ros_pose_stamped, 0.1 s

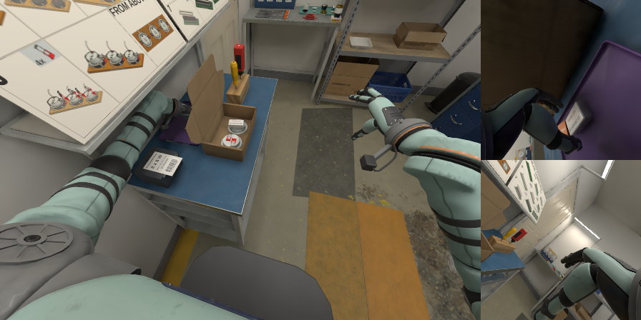R 529 -152 265, 60 21 -77, 72 26 64, 81, tips 13 -10 103, 18 89 104, 3 90 105. L 652 391 44, 53 17 -83, -32 95 -1, 58, tips 13 -4 105, 17 -75 106, 4 -75 105. Base. Camera 142 22 563, 53 18 -83, 27 -96 -4
right_pose: {position: {x: 0.5286, y: -0.1516, z: 0.2652}, orientation: {x: 0.542, y: 0.768, z: 0.278, w: 0.197}}
right_gripper: {position: 0.0806}
right_thumb: {thumb_x: 0.0127, thumb_y: -0.0104, thumb_z: 0.1033}
right_index: {index_x: 0.0178, index_y: 0.0891, index_z: 0.1042}
right_middle: {middle_x: 0.0035, middle_y: 0.0896, middle_z: 0.1052}
left_pose: {position: {x: 0.6523, y: 0.3910, z: 0.0440}, orientation: {x: -0.157, y: 0.944, z: 0.041, w: 0.286}}
left_gripper: {position: 0.0585}
left_thumb: {thumb_x: 0.0126, thumb_y: -0.0037, thumb_z: 0.1047}
left_index: {index_x: 0.0173, index_y: -0.0748, index_z: 0.1056}
left_middle: {middle_x: 0.0037, middle_y: -0.0748, middle_z: 0.1052}
base: {forward: 0.0000, left: 0.0000, turn_left: 0.000}

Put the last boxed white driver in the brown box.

right_pose: {position: {x: 0.5279, y: -0.1515, z: 0.2656}, orientation: {x: 0.541, y: 0.769, z: 0.277, w: 0.198}}
right_thumb: {thumb_x: 0.0126, thumb_y: -0.0102, thumb_z: 0.1033}
right_index: {index_x: 0.0178, index_y: 0.0890, index_z: 0.1043}
right_middle: {middle_x: 0.0034, middle_y: 0.0894, middle_z: 0.1053}
left_pose: {position: {x: 0.6533, y: 0.3884, z: 0.0399}, orientation: {x: -0.156, y: 0.944, z: 0.045, w: 0.287}}
left_gripper: {position: 0.0588}
left_index: {index_x: 0.0172, index_y: -0.0749, index_z: 0.1056}
left_middle: {middle_x: 0.0037, middle_y: -0.0749, middle_z: 0.1052}
base: {forward: 0.0000, left: 0.0001, turn_left: 0.000}
